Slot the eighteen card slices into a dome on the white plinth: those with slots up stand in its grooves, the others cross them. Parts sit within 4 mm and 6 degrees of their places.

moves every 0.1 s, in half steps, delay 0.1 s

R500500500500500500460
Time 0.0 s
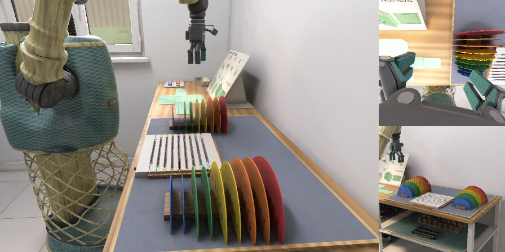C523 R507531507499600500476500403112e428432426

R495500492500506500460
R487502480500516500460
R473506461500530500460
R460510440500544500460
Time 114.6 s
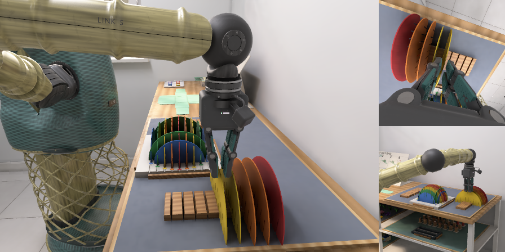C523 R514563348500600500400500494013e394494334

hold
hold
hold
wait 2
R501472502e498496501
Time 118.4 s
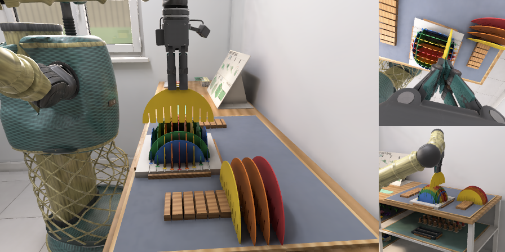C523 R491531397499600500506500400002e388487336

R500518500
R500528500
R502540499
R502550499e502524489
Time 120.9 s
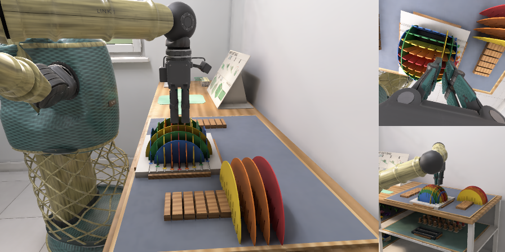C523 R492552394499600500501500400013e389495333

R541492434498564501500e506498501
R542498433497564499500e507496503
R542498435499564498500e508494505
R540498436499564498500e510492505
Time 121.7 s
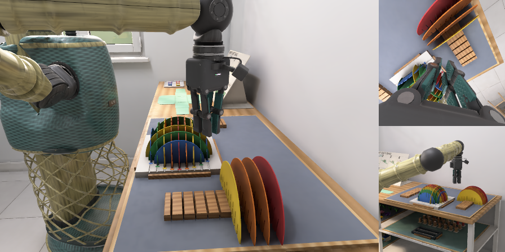C523 R509550366499600500421499439013e393492335

R540512439499562498500e524496508
R536518441497556499500e524498508
R527526457497542499500
R518528472499528498500
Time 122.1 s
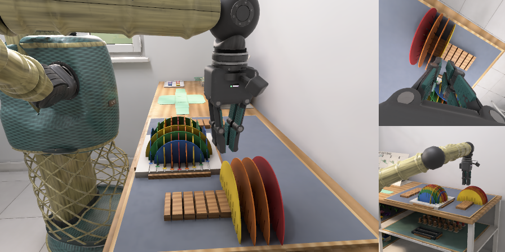C523 R517553353499600500402499481013e398491337

R509522487499514498500
R502514496
hold
R499502503
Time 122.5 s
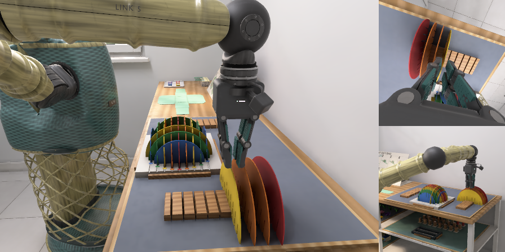C523 R520558349500600500400500494013e400492337

hold
hold
hold
R498510501
R498520501
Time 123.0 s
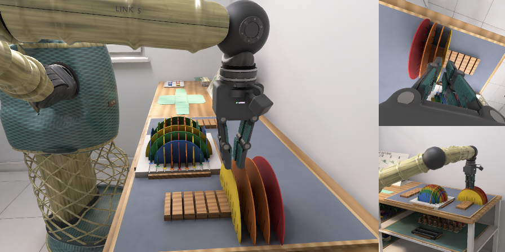C523 R520558349500600500400500494013e400492337

R498522501
R500514500
R501506502
hold
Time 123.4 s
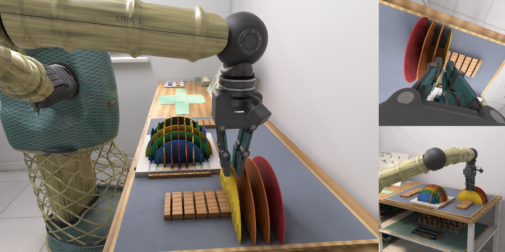C523 R520562349500600500400500494013e400493336

R499500503
R499500503500500500487
hold
hold
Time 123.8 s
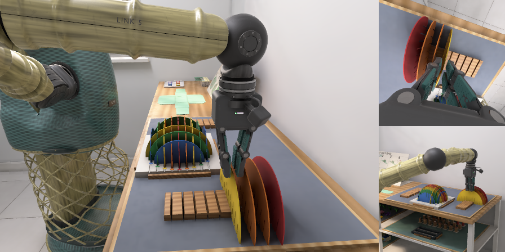C523 R520563349500600500400500494013e400493336

hold
hold
hold
R500470500e497498499
R499440503
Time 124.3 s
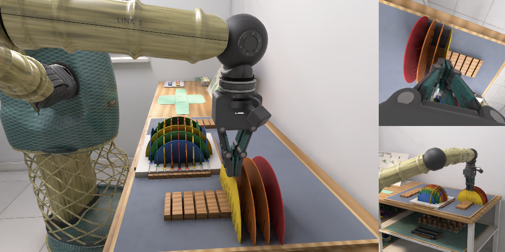C523 R520562349500600500400500494002e401493336

R494410513500494500500
R488392526500484500500e490464514
R477396550498468501500e485470510
R468414573498454501500e481476507
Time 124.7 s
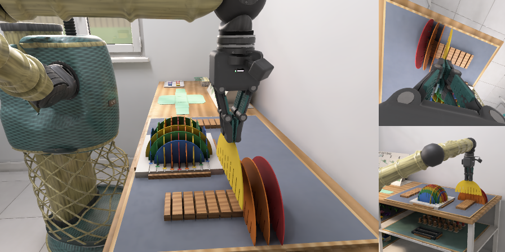C523 R518542352500600500401500485002e399488338

R462434586500444500500
R459450592501440502500
R458462593501438502500
R459472595501436502500e491494501
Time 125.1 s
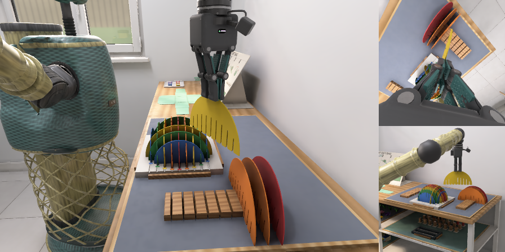C523 R511530368501600499413500451002e394483339

R459482595501438502500e497500499
R459488595501438502500e498498501
R458492593501438502500e501496502
R457498596501436502500e504496502
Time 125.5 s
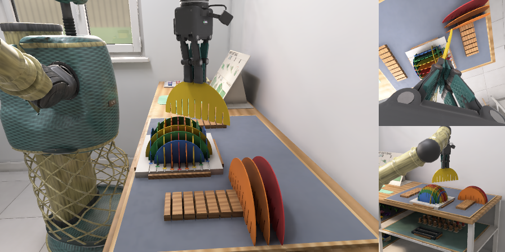C523 R501525391501600499449500414002e392482340

R459504595501438502500e509496504
R459506592501440502500e513496506
R466510576501448502500e513498506
R476514556501460502500e512502504
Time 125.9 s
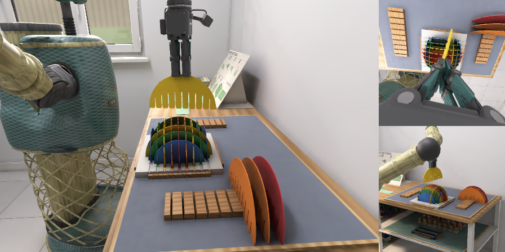C523 R493525408501600499487499401002e394481341

R487522532501476502500
R494526516
R497520507
R499512503
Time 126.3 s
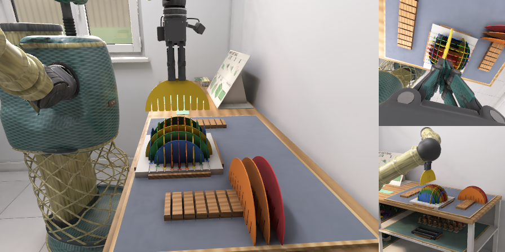C523 R489530416500600499506499400002e396481341

hold
R500504500
hold
hold
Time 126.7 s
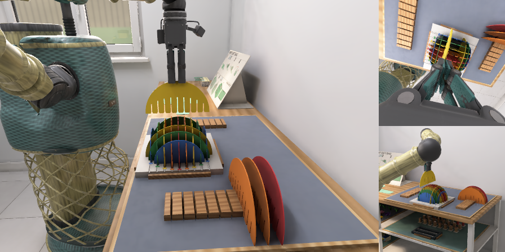C523 R489531416500600500506500400002e396482341

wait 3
R501504502
R502512503501500502500
R502522503
R500530500
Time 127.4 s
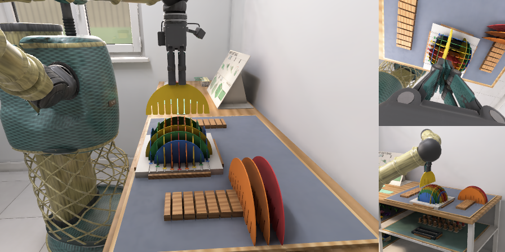C523 R489532417499600500506500400002e396482341

R499540498
R499548498e504524488
R502552499
R502554499
